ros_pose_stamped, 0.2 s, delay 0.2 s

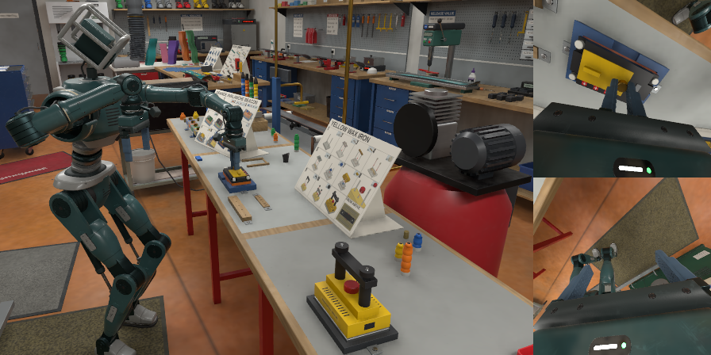R 358 -333 232, 0 0 -100, 0 -100 0, 110. L 573 33 69, 1 -3 -100, -67 74 -3, 16. Base. Camera 984 -1500 622, -17 92 -36, 98 18 -1
right_pose: {position: {x: 0.3576, y: -0.3328, z: 0.2321}, orientation: {x: -1.000, y: 0.000, z: 0.000, w: 0.001}}
right_gripper: {position: 0.1100}
left_pose: {position: {x: 0.5726, y: 0.0331, z: 0.0687}, orientation: {x: 0.358, y: -0.933, z: 0.016, w: 0.003}}
left_gripper: {position: 0.0164}
base: {forward: 0.0000, left: 0.0000, turn_left: 0.000}

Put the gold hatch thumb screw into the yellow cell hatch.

right_pose: {position: {x: 0.3574, y: -0.3329, z: 0.2318}, orientation: {x: -1.000, y: 0.000, z: 0.000, w: 0.001}}
left_pose: {position: {x: 0.5731, y: 0.0320, z: 0.0686}, orientation: {x: -0.099, y: -0.995, z: 0.013, w: 0.010}}
left_gripper: {position: 0.0000}
base: {forward: 0.0002, left: -0.0001, turn_left: 0.000}
